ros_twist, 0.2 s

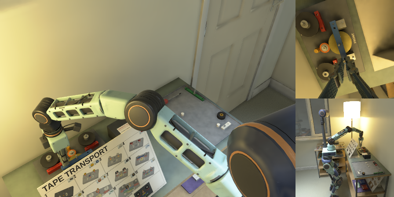R 626 270 119, 0 0 -100, -100 7 0, 8. Base. Camera -60 420 1056, 55 -46 -70, -65 -76 0

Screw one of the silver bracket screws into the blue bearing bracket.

twist: {linear: {x: 0.001, y: 0.003, z: -0.003}, angular: {x: 0.00, y: 0.00, z: 0.00}}
gripper: {position: 0.000}
cmd_vel: {linear: {x: 0.000, y: 0.000}, angular: {z: 0.00}}
